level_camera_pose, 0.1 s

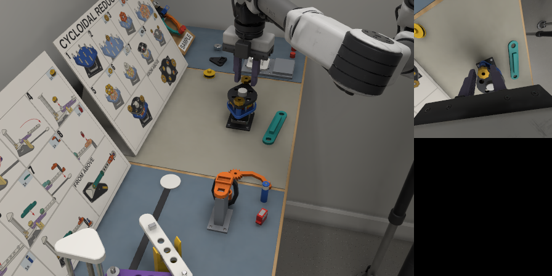R 104 601 972, 1 100 0, 91 -1 -42, 32. Camera 697, 1 63 78, 100 -2 0
R526650493501600500591499458032

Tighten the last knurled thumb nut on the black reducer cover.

R526650493501600500600499508032
